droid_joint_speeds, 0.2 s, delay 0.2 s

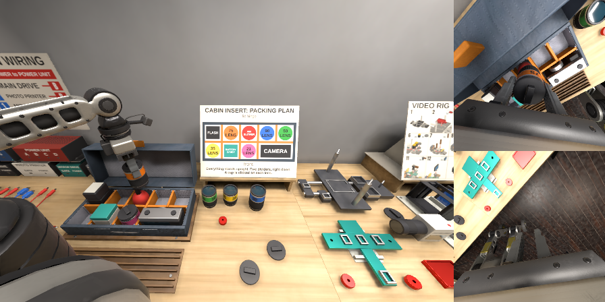R joints 84 80 -60 120 102 -111 42, 330 -350 272, 0 0 -100, 0 -100 0, 22. L joints 85 106 -81 115 93 -94 -10, 273 488 189, 0 0 -100, -33 -94 0, 54. Torso joints 466. Base. Head 31 34. Camera 115 46 507, 70 43 -57, 52 -85 0

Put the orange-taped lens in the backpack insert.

[0.00, 0.00, 0.00, 0.00, 0.00, 0.00, 0.00, 0.80, -0.08, 0.23, -0.15, -0.28, -0.04, 0.21, -0.51, 0.60, 0.000, 0.000, 0.000, 0.00, 0.00, 0.00]
